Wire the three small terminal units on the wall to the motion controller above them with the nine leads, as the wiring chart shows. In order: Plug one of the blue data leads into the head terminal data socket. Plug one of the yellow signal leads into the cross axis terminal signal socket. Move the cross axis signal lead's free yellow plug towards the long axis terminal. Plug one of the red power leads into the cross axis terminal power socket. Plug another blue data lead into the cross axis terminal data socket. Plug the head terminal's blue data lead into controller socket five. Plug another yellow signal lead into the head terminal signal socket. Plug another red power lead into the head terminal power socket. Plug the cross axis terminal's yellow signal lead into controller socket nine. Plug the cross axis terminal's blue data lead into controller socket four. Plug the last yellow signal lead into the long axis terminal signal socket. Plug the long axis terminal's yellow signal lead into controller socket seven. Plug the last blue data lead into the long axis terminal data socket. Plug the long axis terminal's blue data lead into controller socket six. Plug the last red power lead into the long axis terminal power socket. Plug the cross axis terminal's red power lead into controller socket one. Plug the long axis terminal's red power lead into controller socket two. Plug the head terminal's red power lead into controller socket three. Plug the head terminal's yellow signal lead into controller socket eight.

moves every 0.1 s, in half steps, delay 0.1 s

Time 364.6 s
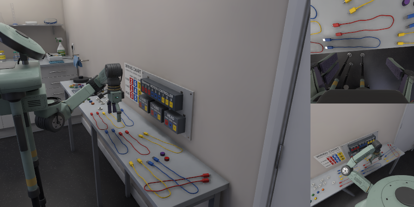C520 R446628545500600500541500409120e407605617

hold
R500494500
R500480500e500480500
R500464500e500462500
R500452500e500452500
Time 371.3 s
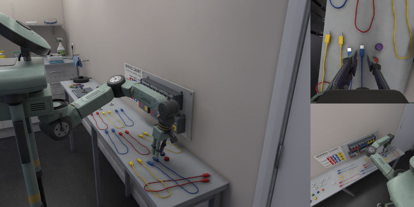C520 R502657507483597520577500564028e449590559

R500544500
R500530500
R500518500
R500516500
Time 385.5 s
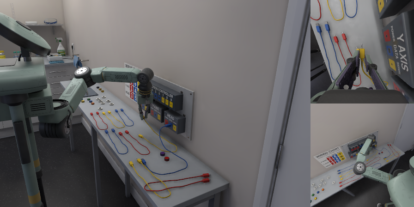C520 R481634570496597523598499519014e399585584

R468468466502576501500
R461480462502578501500
R462492461502578501500
R470504463500576500500
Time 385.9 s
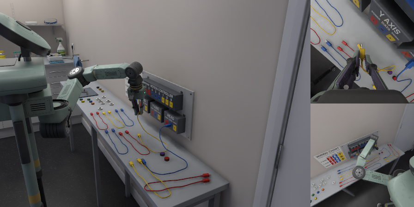C520 R475626563509597524593500464014e390587586

R497520473500576500500
R525530489500570500500e495528509
R553538507499554502500e516514504
R567536524500534500500
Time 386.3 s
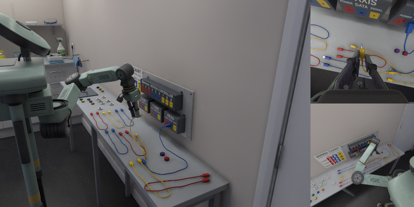C520 R474629557520597516562500421014e385595589

R567528531
R559516531
R540504522501500498500
R525502516
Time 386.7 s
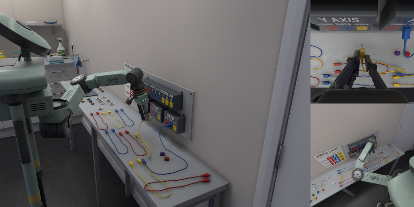C520 R487635563522597512549500413014e393598590

R513500510
R505500503
hold
hold
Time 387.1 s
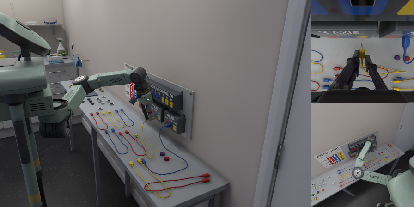C520 R490635565523597513549500413014e395598590

hold
R507496504
R514492508500498500500
R516494509
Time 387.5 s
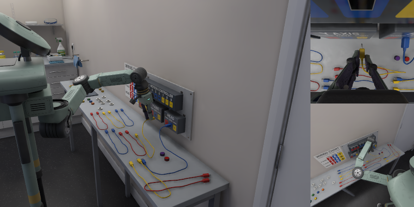C520 R491634565523597513549500413014e395598590

R516498509
R514500508
R512500507
R509500505
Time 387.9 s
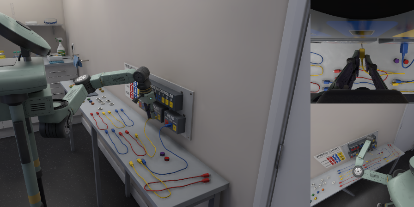C520 R494634567522597513550500413014e398597589

R509500505
hold
hold
hold
R502500501
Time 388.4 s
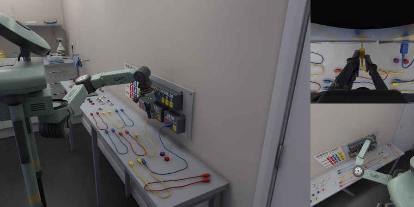C520 R494634567521597512550500413014e399597589

R497500498
R490500494
R481500489
R479500488
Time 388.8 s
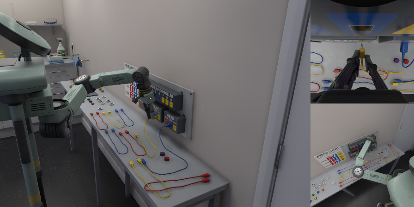C520 R493634566523596513550500413014e397597589

R484500488
R490500494
hold
hold
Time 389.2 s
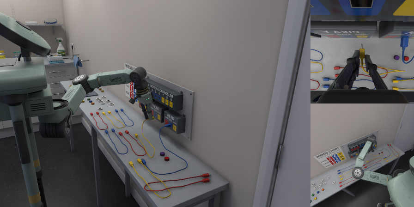C520 R490634564523597513550500413014e395597589

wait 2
R507502504
R516502509
R517502510
R516500509
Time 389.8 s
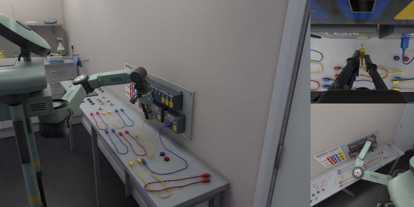C520 R491634565522597513550500413014e396597589

R512500507
R512500507
R508500507
R506500506
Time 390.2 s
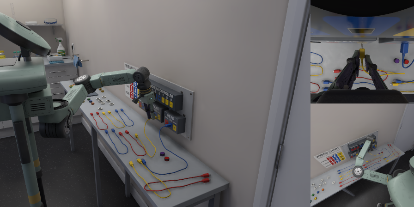C520 R494634567522597513550500413014e398597589

hold
hold
hold
R510500506501500498500
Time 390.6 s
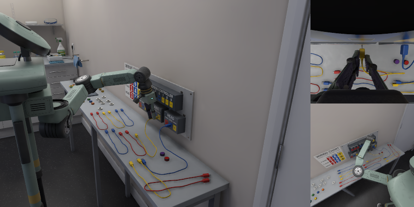C520 R495634567522597513550500413014e398597589

R519502511504500497500
R519502511
R514502508502500497500
hold
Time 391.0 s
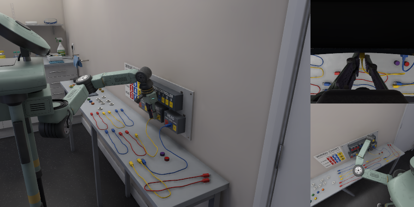C520 R496634568522597514550501413014e400597589

hold
hold
R502500501
R498500499500500500500
hold
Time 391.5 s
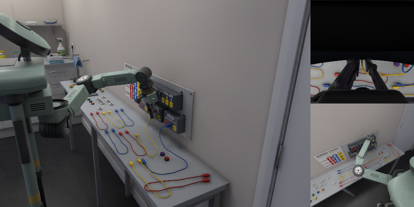C520 R497635569523596514549500413014e400598589

hold
R499500497
hold
R498500499500500500514
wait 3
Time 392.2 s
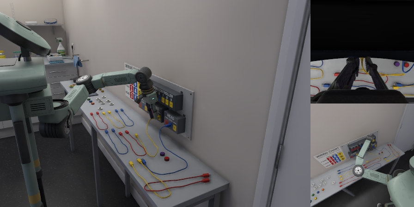C520 R497635568523596514550500413017e400597589

hold
hold
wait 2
R496484495
R486464492
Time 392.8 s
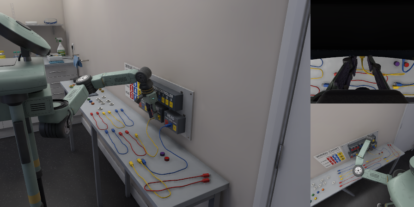C520 R497635568523596514550500413028e400597589

R461444480501498498500
R433440467502490497500
R404456458500468500500
R390484459495446504500
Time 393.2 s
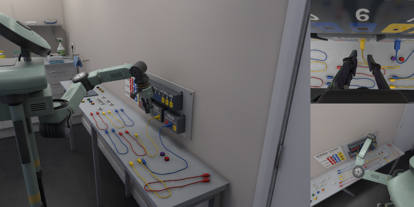C520 R489625564524596515552500415028e394592588

R395502466492430509500
R416510478491422509500
R447512493492418507500
R473514508494418503500
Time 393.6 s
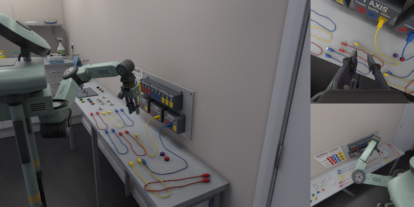C520 R469623557513597520584500445028e383585585

R498518520496420503500e518482492
R512524527497422501500e533502502
R521538532502432501500e537506503
R524550534504442500500e533500498
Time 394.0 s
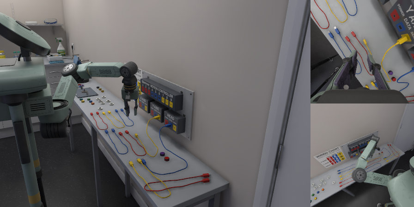C520 R467627561500598520600500499028e385581584

R523554529506460501500
R520552525508472502500
R515540518506482501500
R509526512504490500500
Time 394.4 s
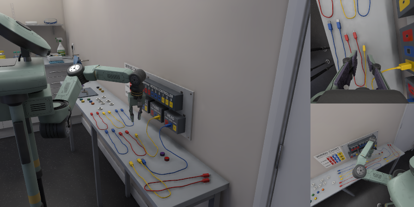C520 R471638567491597523595501532028e392582584

R503512506503496499500
hold
hold
hold
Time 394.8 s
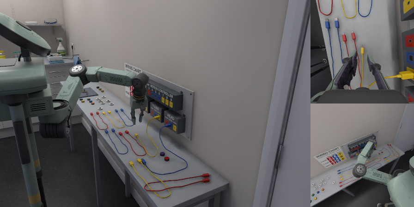C520 R472641569490597524593500537028e393582584

hold
R497508505500500500493
R496520511
R495538520
R495552525
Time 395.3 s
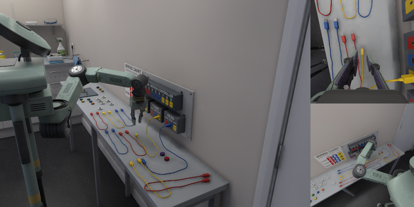C520 R472644570490597524593500536021e393583584

R496560519
R498560508
R499556502
R500550500501500498500
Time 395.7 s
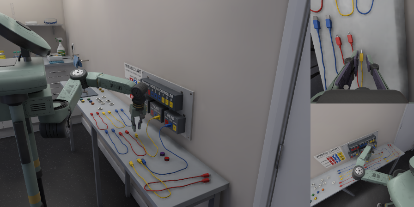C520 R471656573490597524593500537021e392588587

R500540500
R498530499
R500520500
R501514498
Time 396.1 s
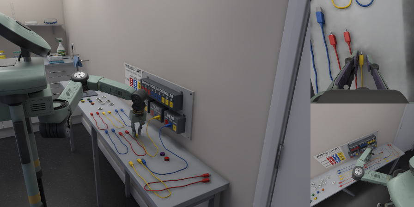C520 R471664573491596525593500537021e392592588

R502506497
R503502490
R504504484
R505504480
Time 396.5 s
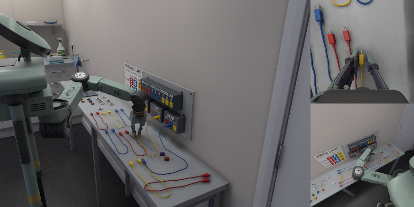C520 R472665572491596525593500537021e393593588

R505504482
R506504485
hold
hold
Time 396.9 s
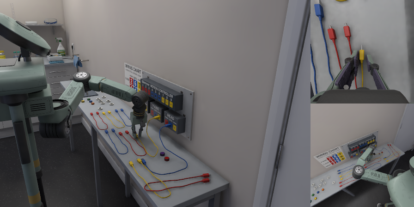C520 R472665569490596525593500536021e395592588

hold
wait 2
R501502498498500499479
hold
hold
